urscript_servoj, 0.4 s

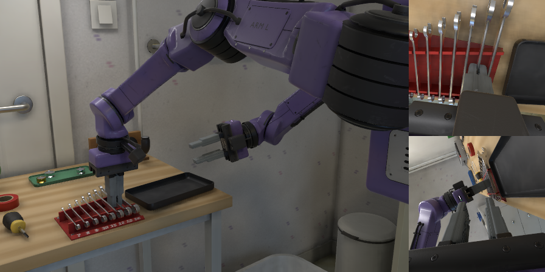R joints 97 5 36 63 -120 48 -56, 631 91 108, 26 94 -22, -19 -17 -97, 28. L joints 105 -8 -26 55 52 -61 -4, 655 300 29, 9 0 -100, 0 -100 0, 3. Torso joints 738. Camera -160 621 391, 79 -56 -25, -57 -82 -1
servoj([1.6844, 0.0901, 0.6237, 1.1074, -2.1030, 0.8445, -0.9749]) # right
rq_move(178) # right
servoj([1.8248, -0.1423, -0.4583, 0.9554, 0.9024, -1.0568, -0.0708]) # left
rq_move(246) # left
set_torso([0.738])

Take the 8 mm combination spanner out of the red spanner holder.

servoj([1.6836, 0.0895, 0.6235, 1.1061, -2.1029, 0.8445, -0.9747]) # right
servoj([1.8271, -0.1419, -0.4582, 0.9550, 0.9021, -1.0598, -0.0695]) # left
rq_move(206) # left
